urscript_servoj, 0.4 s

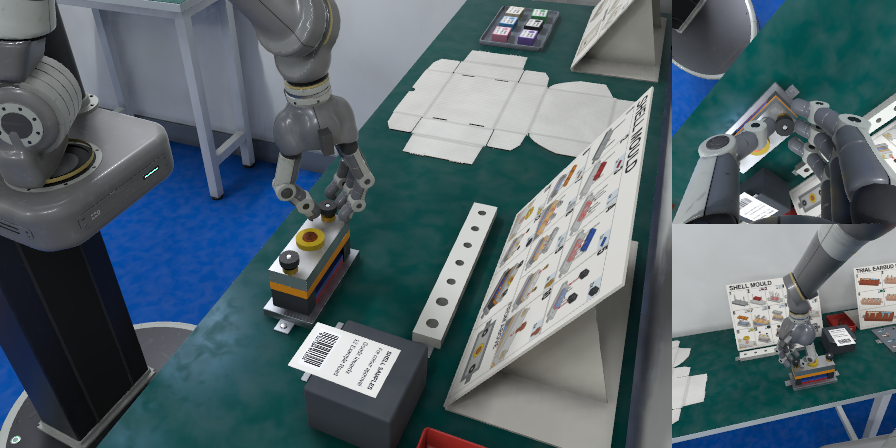R joints -32 9 -16 124 -6 51 -50, 473 133 115, 5 6 -100, 68 73 8, 23, tips 0 -23 176, 30 17 177, 0 23 178, -30 18 177. Torso joints 668. Camera 870 -525 670, -40 68 -61, 88 47 -5
servoj([-0.5515, 0.1657, -0.2853, 2.1577, -0.1073, 0.8917, -0.8755])
rq_move(217)
set_thumb([0.000, -0.023, 0.176])
set_index([0.030, 0.017, 0.177])
set_middle([0.000, 0.023, 0.178])
set_ring([-0.030, 0.018, 0.177])
set_torso([0.668])

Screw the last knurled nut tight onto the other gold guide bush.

servoj([-0.6599, 0.1667, -0.3594, 2.1649, -0.1629, 0.8666, -0.0794])
rq_move(242)
set_thumb([0.000, -0.020, 0.175])
set_index([0.030, 0.020, 0.177])
set_middle([0.000, 0.019, 0.177])
set_ring([-0.030, 0.021, 0.178])
